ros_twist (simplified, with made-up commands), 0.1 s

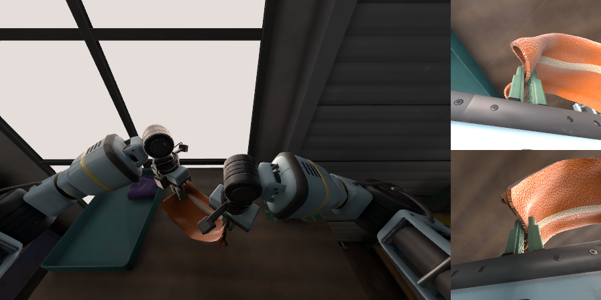R 393 -8 129, 6 11 -99, 52 84 12, 9. L 489 152 129, -7 -10 -99, -53 -84 12, 8. Base. Head 0 38. Camera 187 0 553, 79 0 -61, 0 -100 0

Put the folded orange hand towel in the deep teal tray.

right_twist: {linear: {x: -0.068, y: 0.186, z: 0.008}, angular: {x: -0.02, y: 0.02, z: -1.29}}
right_gripper: {position: 0.005}
left_twist: {linear: {x: 0.096, y: 0.014, z: 0.009}, angular: {x: -0.01, y: 0.02, z: -1.30}}
left_gripper: {position: 0.005}
cmd_vel: {linear: {x: 0.000, y: 0.000}, angular: {z: 0.00}}
head: {pan: 0.00, tilt: 0.00}
